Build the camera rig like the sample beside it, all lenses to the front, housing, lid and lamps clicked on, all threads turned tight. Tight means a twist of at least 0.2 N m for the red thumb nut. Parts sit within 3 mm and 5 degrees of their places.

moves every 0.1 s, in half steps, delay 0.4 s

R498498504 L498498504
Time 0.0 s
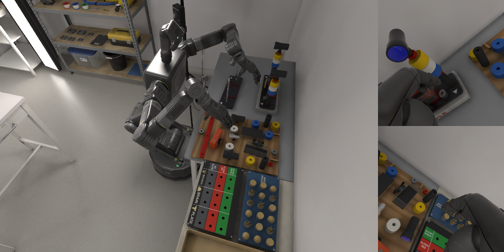C553 R524706414500600500595500469096t515488623i521606624m504606625r487607622l472604602e443702393 L574725504500600500405500531096t515512623i521394624m504394625r487393622l472396602e555697589

hold
Li501500500r500511501l500502501
Li502500500m501500500r500542494l502524507
Li502500500m502500500r502563467l506554496
Lr503550448l507560468
Ll505537455
Ll501510465
L499498502l500500486
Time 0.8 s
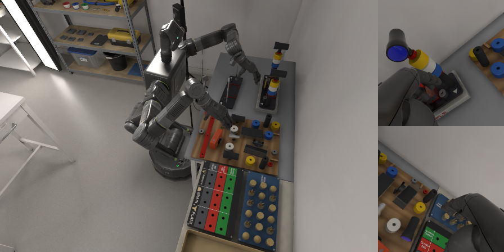C553 R524706414500600501595500469096t515488623i521606624m504606625r487607622l472604602e443702393 L574725505500600500405500531096t515512623i523395624m505394625r487424620l473412608e555697589

Li500502501r500499495l500499494
R493498514 Lt500494501i500508501m500506500
R481500533 Lt500489501m500511500
R472502551498500499500 Lt500492501m500505500
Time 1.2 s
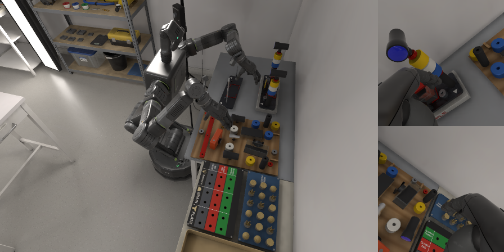C553 R524706414500600501595500469096t515488623i521606624m504606625r487607622l472604602e443702393 L574725505500600500405500531096t515512623i523394624m506394625r490461571l478462564e555697589

R468504560 Lt500495500i501503500m500505500
R474504548 Lt500495501i500503500
R488502525 Lt500488501i500506501m500506500r500500497l500500498
Lt500498500i500501500m500501500r500500499l501500500
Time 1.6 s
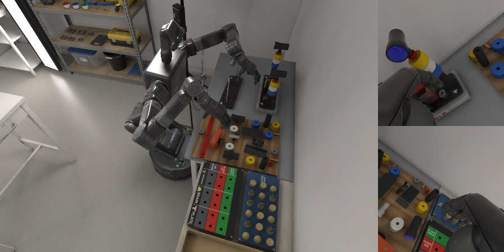C553 R521707418500600500595500469096t515488623i521606624m504606625r487607622l472604602e442702393 L574725504500600500405500531087t515504624i523402625m506402625r490460566l479461560e555697589

Lt500504499i500499500r500500501
Ll500500501
R498496504
hold
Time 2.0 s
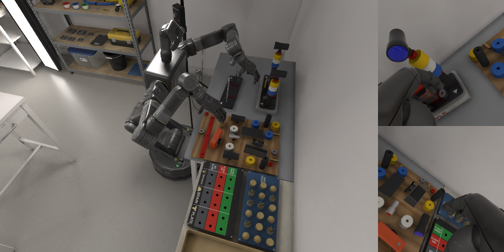C553 R517708426500600500595500469096t515488623i521606624m504606625r487607622l472604602e442702393 L574724505500600500405500531073t515495625i523407626m506406625r490460565l478461559e555697589

R496494507 L497496505
R496494507 L496496507
R497494505 L497496505
hold
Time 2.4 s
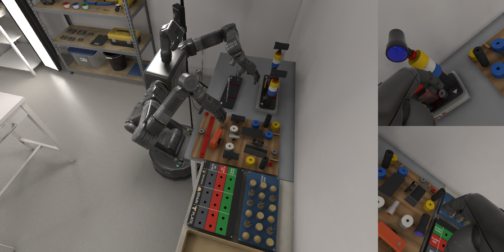C553 R517708426500600500595500469096t515488623i521606624m504606625r487607622l472604602e442702393 L574725504500600500405500531081t515501624i523405626m506405625r490460566l479461560e555697589

hold
hold
R498494504 L498494504
R498484504e507494499 L498482504e503504495
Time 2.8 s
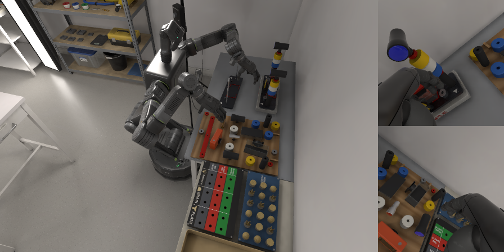C553 R517707426500600500595500469096t515488623i521606624m504606625r487607622l472604602e442702393 L574724505500600500405500531081t515501624i523405626m506405625r490460566l478461560e555697589

R496468504e509484500 L496468504e500502491
R496456504e509474500 L496456504498500499500e498490490
R496448504e513468502 L496450504e496482489
R498440504499500497500e514462503 L499442502e495474487
R501444503e510462503 L501448503e495472488
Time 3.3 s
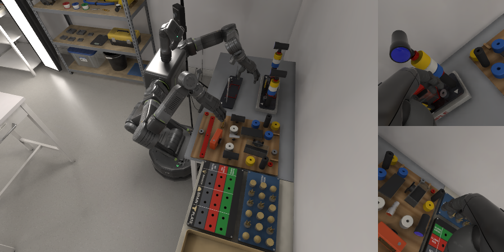C553 R517705426500600500595500469096t515488623i521606624m504606625r487607622l472604602e443701393 L574722505500600500405500531081t515501624i523405626m506405625r490460566l478461560e555697589

R501450503500500500500e507460504 L501450503e494470490
R501454503e505462503 L499454502e495470493
R498456504e505462503 L499456502e495470493
R498454504e505462503 L500456504e496470494
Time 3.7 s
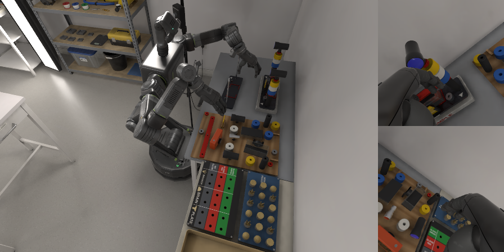C553 R516694426501600500595499469096t515488623i521606624m504606625r487607622l472604602e445694393 L573711505500600500405500531081t515501624i523405626m506405625r490460566l478461560e554693587

R500454504e504460502 L500456504e496470494
R501454503e505460503 L500456504e497472492
R501454503e505462503 L499456502e498472490
R501460503e508466502 L499460502e499476488
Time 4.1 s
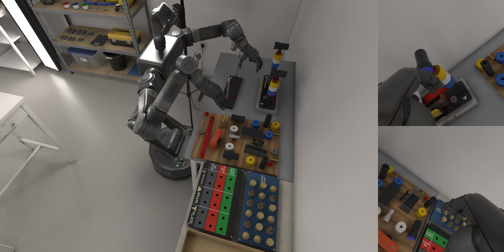C553 R517684426501600500595500469096t515488623i521606624m504606625r487607622l472604602e447686394 L573701505500600500405500531081t515501624i523405626m506405625r490460566l478461560e553687585

R499462502e506468501 L499464502e499480488
R498466504e503468499 L498466504500500500500e500482491
R498476504 L498478504e501496489
R498490504499500502500 Le500506491
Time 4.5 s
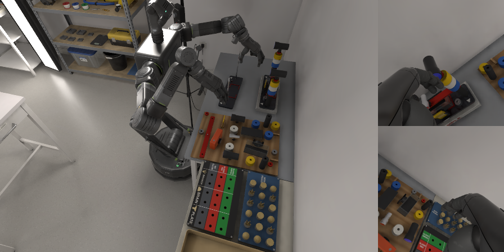C553 R517675426501600500595499469096t515488623i521606624m504606625r487607622l472604602e448678394 L574692505500600500405500531081t515501624i523405626m506405625r490460566l478461560e552681584

R498498504e506502501
R498496504500500500500e506504501
Re504506500
hold
